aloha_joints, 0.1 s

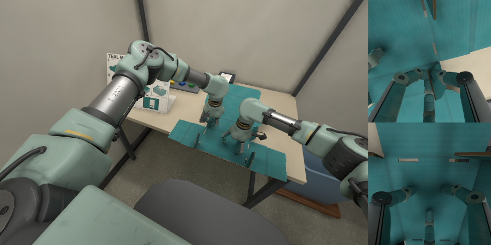R joints 78 11 -94 72 110 -97 -59, 548 -22 18, 0 1 -100, -87 49 0, 56, tips 0 -36 147, 31 18 146, -32 18 147. L joints 99 17 -124 77 116 -66 0, 608 115 65, 16 0 -99, -24 97 -4, 0, tips 0 12 143, 7 -2 142, -3 -3 141. Torso joints 338. Base. Camera 95 33 593, 62 29 -73, 42 -91 0
[1.730, 0.291, -2.169, 1.343, 2.033, -1.160, 0.007, 0.00, 0.000, 0.012, 0.143, 0.007, -0.002, 0.142, -0.003, -0.003, 0.141, 1.360, 0.184, -1.635, 1.265, 1.915, -1.686, -1.021, 0.39, 0.000, -0.036, 0.147, 0.031, 0.018, 0.146, -0.032, 0.018, 0.147, 0.338, 0.000, 0.000, 0.000]

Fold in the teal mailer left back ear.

[1.731, 0.315, -2.193, 1.443, 1.966, -1.118, 0.078, 0.04, 0.000, -0.003, 0.135, -0.014, 0.008, 0.127, 0.013, 0.008, 0.128, 1.337, 0.178, -1.642, 1.250, 1.890, -1.671, -1.038, 0.45, 0.000, -0.036, 0.147, 0.033, 0.014, 0.148, -0.040, 0.026, 0.149, 0.337, 0.000, 0.000, 0.000]
